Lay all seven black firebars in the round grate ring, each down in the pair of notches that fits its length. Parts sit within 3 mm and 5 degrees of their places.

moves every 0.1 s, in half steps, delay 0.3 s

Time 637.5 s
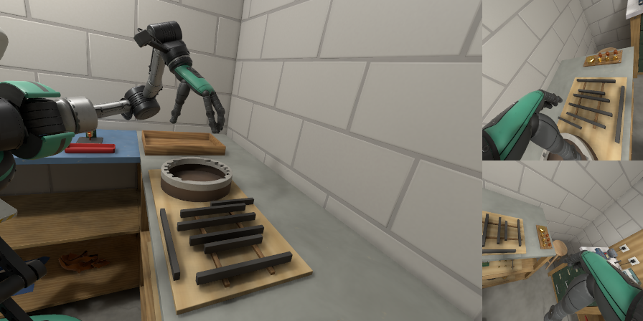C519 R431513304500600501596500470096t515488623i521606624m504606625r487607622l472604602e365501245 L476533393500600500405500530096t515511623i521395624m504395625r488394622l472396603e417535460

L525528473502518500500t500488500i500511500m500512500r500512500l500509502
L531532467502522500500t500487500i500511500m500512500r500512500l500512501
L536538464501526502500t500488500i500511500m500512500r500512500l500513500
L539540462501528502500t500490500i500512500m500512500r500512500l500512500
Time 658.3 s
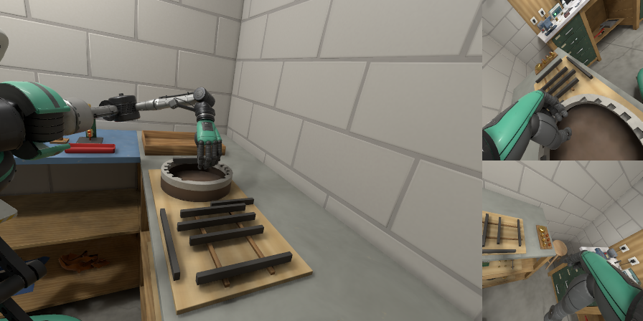C519 R431513304500600500595500470096t515488623i521606624m504606625r487607622l472604602e365501245 L479572423500600501465500594020t515471624i521435626m504435625r487435621l472433609e395545472

L543514404
L543512406500498498500
L543518406
L545516406498496500500
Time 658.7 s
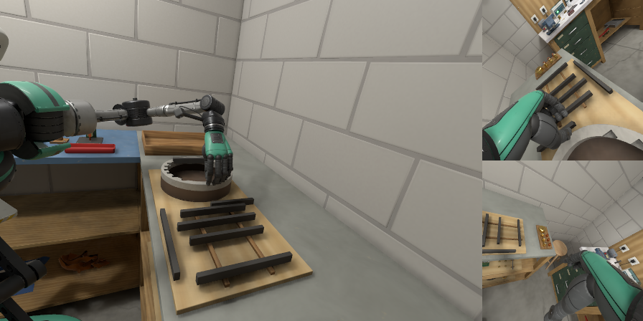C519 R431513304500600500596500470096t515488623i521606624m504606625r487607622l472604602e365501245 L489574402500600501464499593021t515471624i521435626m504435625r487435621l472433609e410546465

L544516408
L541516413
L533516428500498498500
L527514445
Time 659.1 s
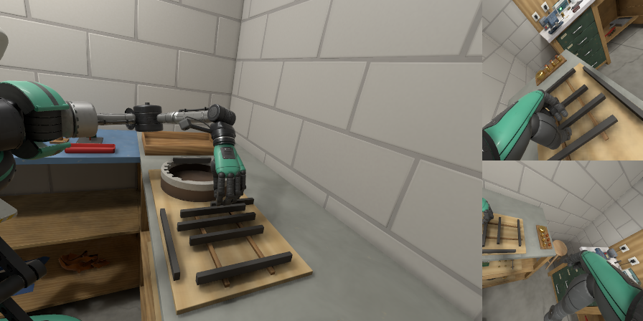C519 R431513304500600500595500470096t515488623i521606624m504606625r487607622l472604602e365501245 L498578382499600500462499593021t515471624i521435626m504435625r487435621l472433609e424547455

L517514467
L508514484e507498489
hold
hold
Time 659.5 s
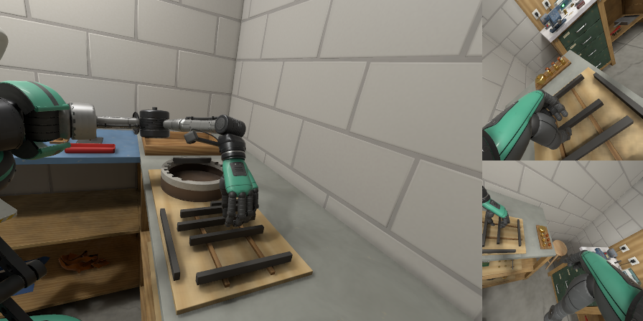C519 R431513304500600501595500470096t515488623i521606624m504606625r487607622l472604602e365501245 L505581367500600501462499592021t515471624i521435626m504435625r487435621l472433609e434548443

hold
hold
hold
L500510502
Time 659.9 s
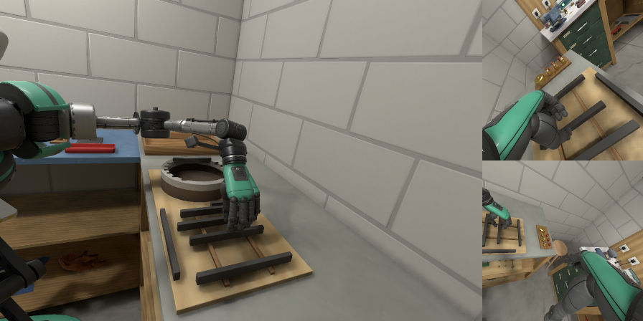C519 R431513304500600501596500470096t515488623i521606624m504606625r487607622l472604602e365501245 L505583366500600501462499592021t515471624i521435626m504435625r487435621l472433609e435548442

L497520503
L497526503498498500500
L500524502
L500520500500500500500
L500514500
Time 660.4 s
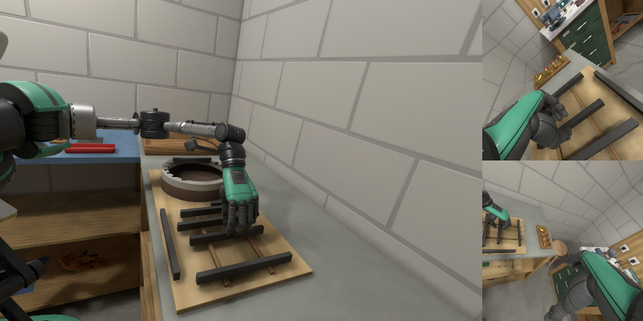C519 R431513304500600501595500470096t515488623i521606624m504606625r487607622l472604602e365501245 L505586367500600501461500592021t515471624i521435626m504435625r487435621l472433609e434549442

L500508500
hold
hold
Lt500498500i500504499m500502500r500502500l500503500
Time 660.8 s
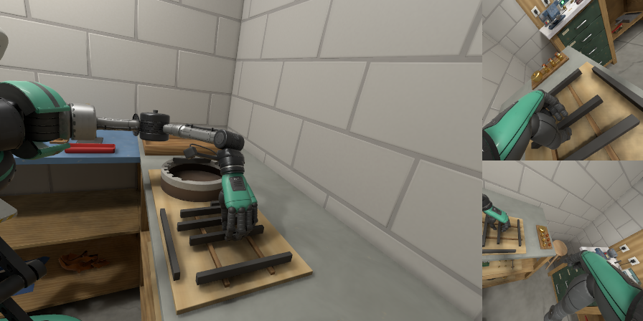C519 R431513304500600501595500470096t515488623i521606624m504606625r487607622l472604602e365501245 L505590367500600500461500592021t515471624i521435626m504435625r487435621l472433609e434551443

Lt500496500i500506499m500505500r500504500l500505500
Li500505500l500505500
Lt500496500i500504500m500505500r500504500l500505500
Lt500496500i500498500m500505500r500504500l500505500
Lm500505500r500504500l501505500
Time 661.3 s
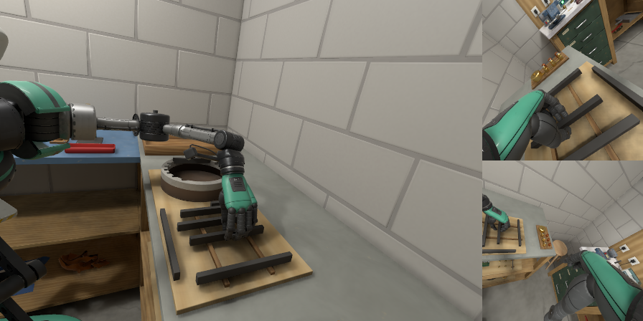C519 R431513304500600501596500470096t515488623i521606624m504606625r487607622l472604602e365501245 L505590367500600500461500592014t515468624i521439625m504438625r487438621l472436609e434551443

Lt500499500i500502500m501500500r500506500l501504500
Lt501493498i500506499m501501499
Lt502487496i500509498m500503498r500501500
Lt502486495r501503499
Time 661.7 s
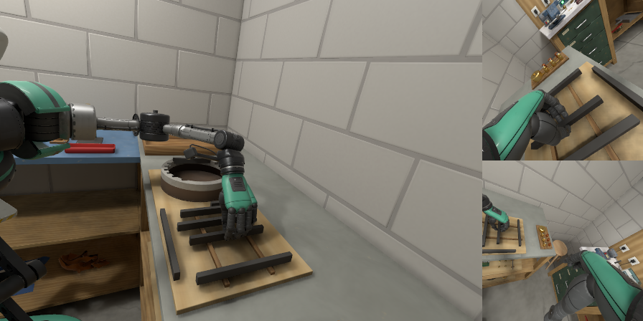C519 R431513304500600501595500470096t515488623i521606624m504606625r487607622l472604602e365501245 L505590367500600500461500592011t515466625i521438625m504442626r487442621l472443609e434551443

L498498500t501485495i499508498m500504498l500501500
L498490500
L500480502l500501500
L495464513500500500500i500509497
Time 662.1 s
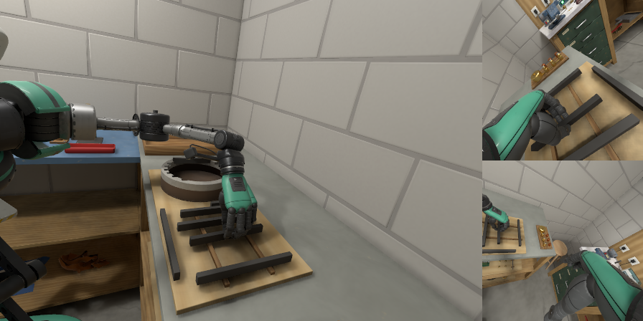C519 R431513304500600501596500470096t515488623i521606624m504606625r487607622l472604602e365501245 L505590367500600500461500592007t515465624i521442625m504442625r488444622l473444609e434551443

L484452531502500500500
L471446557504502501500
L464452577503502503500
L459460589505502503500
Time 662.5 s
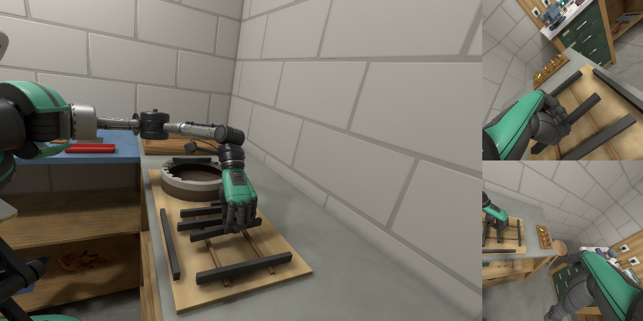C519 R431513304500600501595501470096t515488623i521606624m504606625r487607622l472604602e365501245 L504585369500600501461500592007t516464624i521441626m504443625r488445622l473445609e433550443

L457466594505502503500
L455470596505504503500
L452474597507504504500
L452476597507502506500
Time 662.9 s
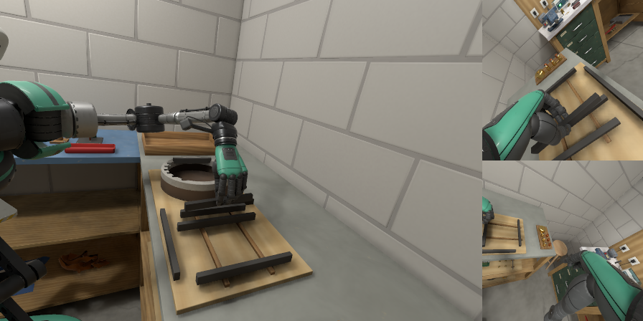C519 R431513304500600501596500470096t515488623i521606624m504606625r487607622l472604602e365501245 L497576385498600504462496593007t516465624i522442626m504443625r488445622l473445609e426547453

L454476598505502505500
L454478598505504503500
L454480600507504504500
L454484600507502506500t499487495m500503499
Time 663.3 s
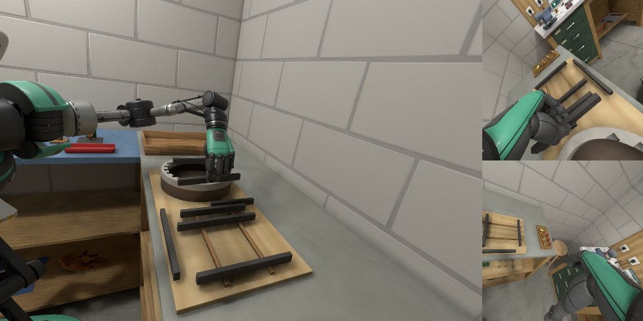C519 R431513304500600501596501470096t515488623i521606624m504606625r487607622l472604602e365501245 L487571406496600508464492593007t516465624i522442626m504443625r488445622l473445609e414546463

L454486598507502506500
L455490596505502503500
L456498592505502503500e452502519
L464510577505502503500e462506513
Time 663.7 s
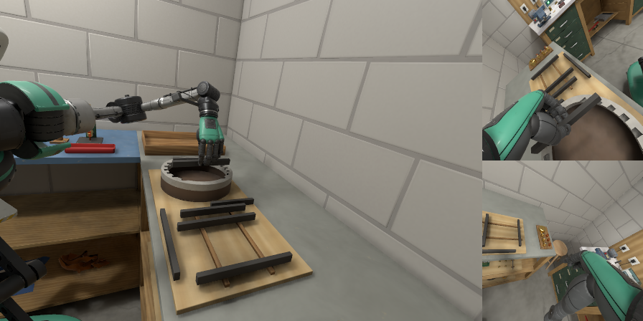C519 R431513304500600501596500470096t515488623i521606624m504606625r487607622l472604602e365501245 L477568428493599512466487593007t516465624i522442626m504443625r488445622l473445609e402545469

L473518557503502503500
L486520531503502503500
L493518513
hold
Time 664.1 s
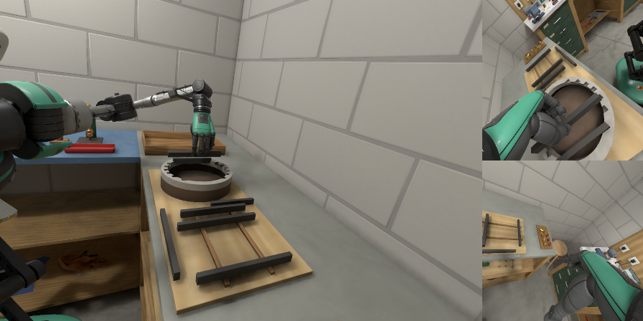C519 R431513304500600501596500470096t515488623i521606624m504606625r487607622l472604602e365501245 L469569446492599515468483593007t515465624i521442626m504443625r488445622l473445609e392545473

hold
L500498498
hold
hold
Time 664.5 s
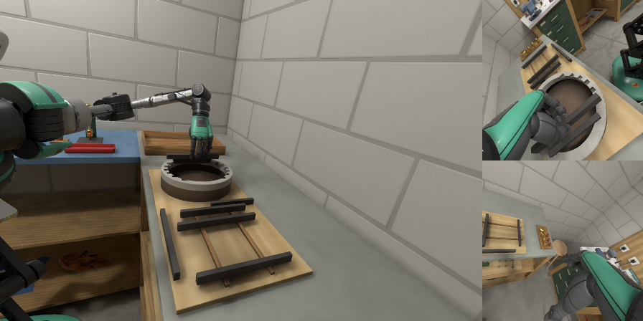C519 R431513304500600501595500470096t515488623i521606624m504606625r487607622l472604602e365501245 L467572449491598516469482593007t515465624i521442626m504443625r488445622l473445609e389545474

Lt499487496i499510496r500503499
hold
hold
hold
hold
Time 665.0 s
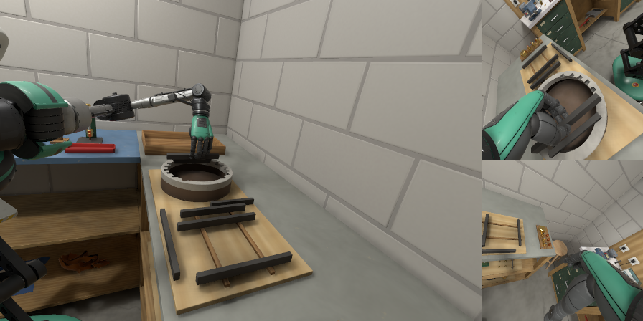C519 R431513304500600501596500470096t515488623i521606624m504606625r487607622l472604602e365501245 L467573449491598516469482593007t515465624i521442626m504443625r488445622l473445609e389545474

L498496500
Lt500486495i499508497m500502500
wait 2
L501504496505498497500
L501512494509496496500
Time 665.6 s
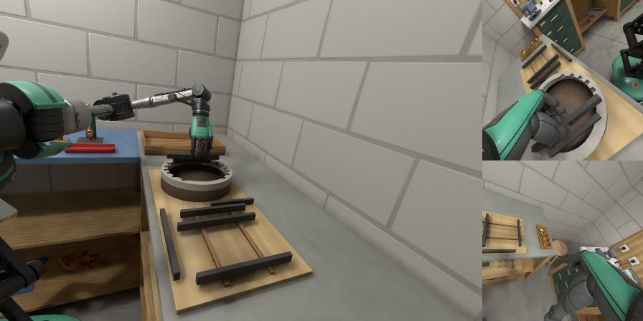C519 R431513304500600501596500470096t515488623i521606624m504606625r487607622l472604602e365501245 L467572449491598516469482593007t515465624i521443625m504443625r487445622l473445609e389545474

L499514496507496498500
L499512498
L498508500
L500506500
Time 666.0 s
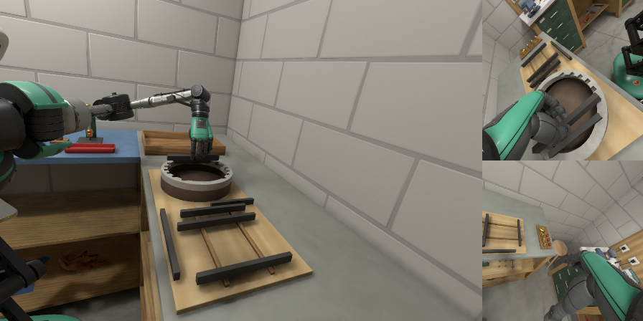C519 R431513304500600501596500470096t515488623i521606624m504606625r487607622l472604602e365501245 L468574448492598519467479592007t515465624i520442625m504443626r487445622l473445609e388545474

L502502500
L504502499
L503502497
L501500494
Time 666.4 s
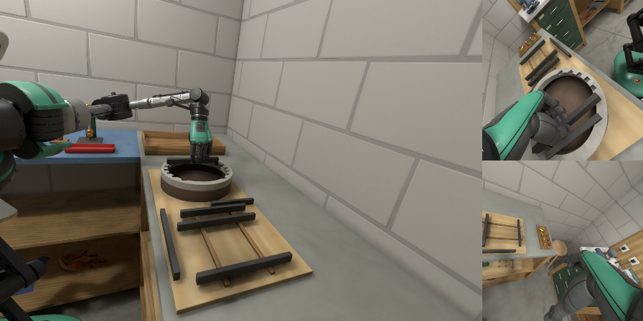C519 R431513304500600501596500470096t515488623i521606624m504606625r487607622l472604602e365501245 L468576448492598520466479592007t515465624i520442625m504443626r487445622l473445609e387545474

L500498494495500497500
L499498498489500495500
L498500501482500491500
L497502505478500490500
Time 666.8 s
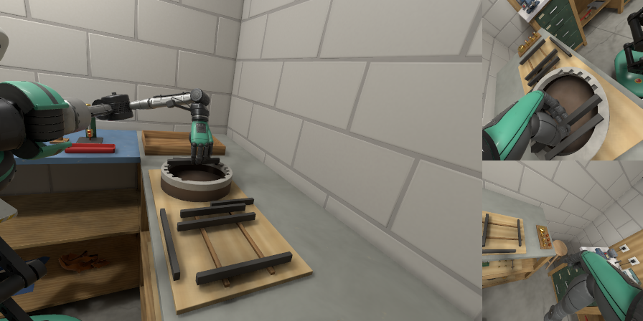C519 R431513304500600501596500470096t515488623i521606624m504606625r487607622l472604602e365501245 L468577448492598520466479592007t515465624i520442625m504443626r487445622l473445609e387545474

L496504507478500490500
L497504505482500491500
hold
L498498501
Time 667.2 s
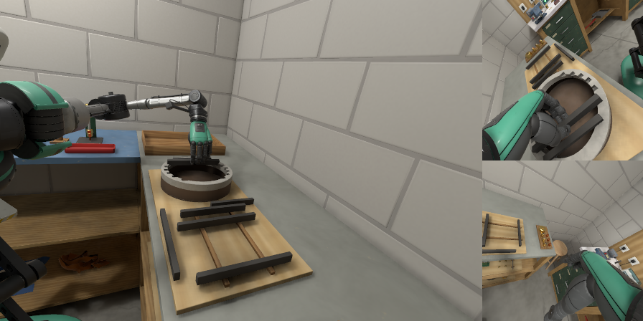C519 R431513304500600501596500470096t515488623i521606624m504606625r487607622l472604602e365501245 L468578448498600508466491594007t515466624i520443625m504443626r487445622l473445609e383545475

hold
hold
L500500498t500490497i500506498
L501500496t500497499i500502499m500501499r500501500
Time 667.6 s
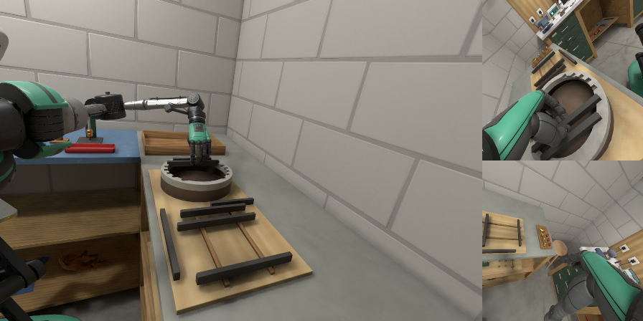C519 R431513304500600501595500470096t515488623i521606624m504606625r487607622l472604602e365501245 L468579448501600500466500594007t515465624i520443625m504443626r487445622l473445609e380546475

L501498494t500501500i500499500m500499500r500499500
L501496494t500501500i500498500m500498500r500498500l500498500
L501490496t500501499i500497500m500497500r500497500l500497500
L501482496t500500499i500497500m500497500r500497500l500496500
L503474488t500500499i500497500m500497500r500497500
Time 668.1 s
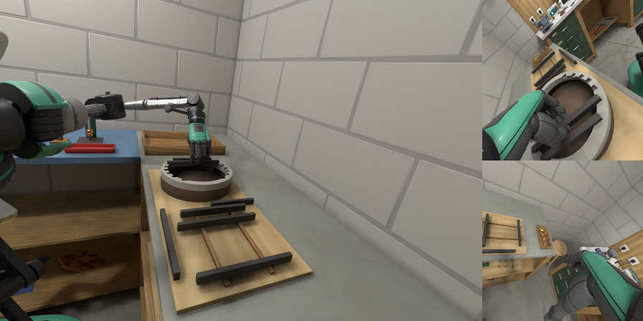C519 R431513304500600501596500470096t515488623i521606624m504606625r487607622l472604602e365501245 L468579448501600500465500594009t515468624i521443625m504443625r487445622l473445609e380546475

L507470479500498500500t500502500i500497500m500497500r500497500l500497500
L519476457t500502500i500497500m500495500r500493500l500492500
L529484437i500497500l500492500
L536490416500498500500m500498500
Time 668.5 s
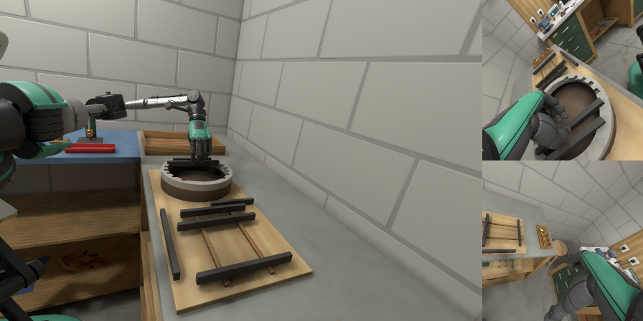C519 R431513304500600501595500470096t515488623i521606624m504606625r487607622l472604602e365501245 L468575446501600500466500594015t515469624i521439625m504440625r487441622l473441609e382546475

L541494405t501500501
L542498399498496500500
L544502400
L544504400
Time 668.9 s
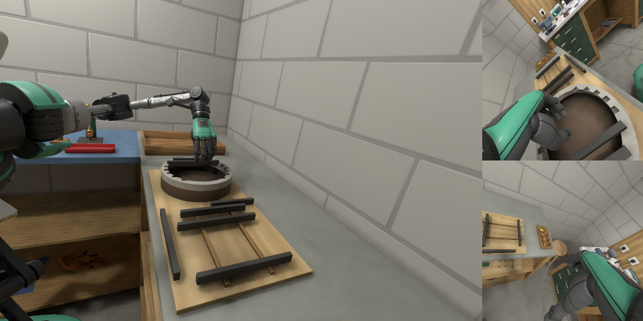C519 R431513304500600501595500470096t515488623i521606624m504606625r487607622l472604602e365501245 L474571434501600500464500593020t514471624i521436625m504435625r487435622l473433609e389545474

L544506402500498500500
L542508401500496500500
L542510401498496500500e566498459
L541516403e560496458
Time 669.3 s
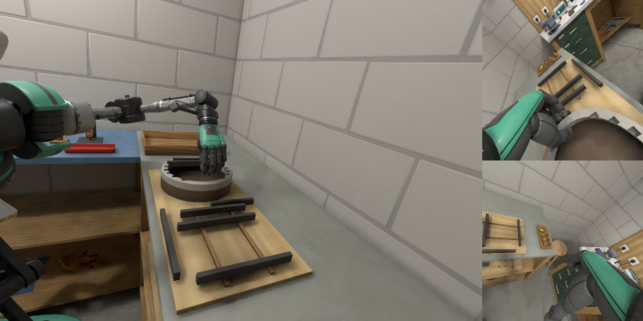C519 R431513304500600500595500470096t515488623i521606624m504606625r487607622l472604602e365501245 L484572412501600500463500593021t515471625i521435625m504435625r487434622l473433609e403545469

L539522411500498500500
L531532429500498500500
L523536450
L513532474499498498500
